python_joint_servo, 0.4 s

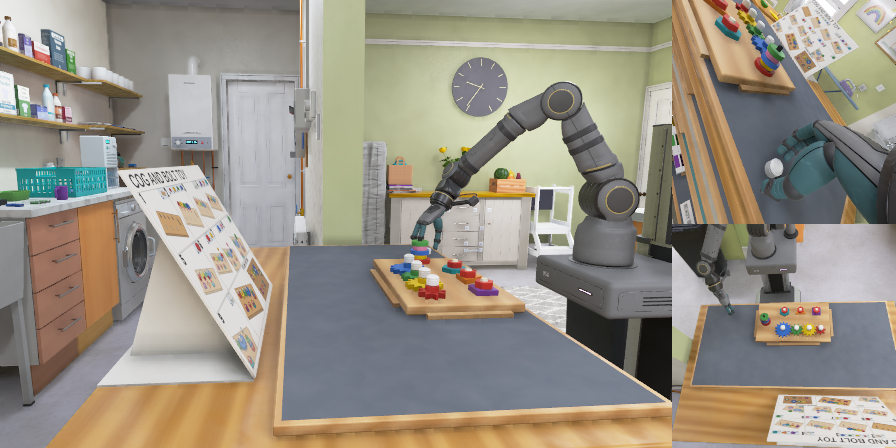R joints 9 21 -26 115 65 44 -104, 460 -139 32, 0 0 -100, 91 42 0, 36, tips 13 14 105, 18 63 106, 4 63 105. Torso joints 532. Base. Camera 826 1019 265, -10 -98 -14, -100 10 1
arm.servo_j([0.161, 0.361, -0.447, 2.000, 1.127, 0.767, -1.823])
arm.gripper.move(0.036)
arm.move_thumb(0.013, 0.014, 0.105)
arm.move_index(0.018, 0.063, 0.106)
arm.move_middle(0.004, 0.063, 0.105)
torso.move(0.532)
base.move(0.000, 0.000, 0.000)

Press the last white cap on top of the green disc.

arm.servo_j([0.163, 0.365, -0.445, 2.001, 1.133, 0.764, -1.830])
arm.gripper.move(0.032)
arm.move_thumb(0.013, 0.019, 0.105)
arm.move_index(0.018, 0.063, 0.105)
arm.move_middle(0.004, 0.061, 0.105)
